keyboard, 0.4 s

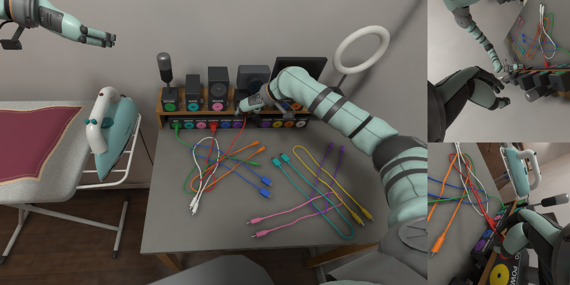R 122 494 498, 0 95 32, -100 1 -4, 0, tips 15 31 90, 16 46 92, 5 37 57. L -236 225 463, 45 53 72, -85 0 53, 20, tips 13 -23 105, 18 -55 105, 4 -56 105. Base. Head -19 46. Camera 606, 3 79 61, 100 -3 0

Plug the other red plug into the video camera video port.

R> a1 k1 q1 j1
